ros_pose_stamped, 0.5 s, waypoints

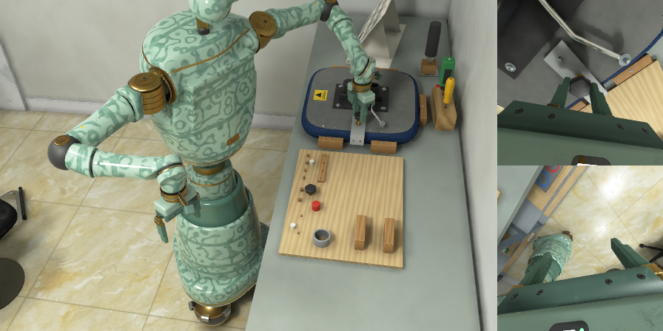R 358 -407 202, -1 0 -100, 0 -100 0, 110. L 365 437 100, 1 0 -100, 92 -38 1, 37. Base. Camera 1296 -1010 1367, -55 51 -66, 72 69 -6
right_pose: {position: {x: 0.3584, y: -0.4069, z: 0.2022}, orientation: {x: -1.000, y: -0.002, z: 0.003, w: 0.001}}
right_gripper: {position: 0.1100}
left_pose: {position: {x: 0.3647, y: 0.4367, z: 0.1005}, orientation: {x: 0.831, y: 0.556, z: 0.004, w: 0.002}}
left_gripper: {position: 0.0372}
base: {forward: 0.0000, left: 0.0000, turn_left: 0.000}

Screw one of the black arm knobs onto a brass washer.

right_pose: {position: {x: 0.3583, y: -0.4069, z: 0.2022}, orientation: {x: -1.000, y: 0.000, z: 0.000, w: -0.001}}
left_pose: {position: {x: 0.3642, y: 0.4364, z: 0.0963}, orientation: {x: 0.834, y: 0.552, z: 0.005, w: 0.002}}
left_gripper: {position: 0.0277}
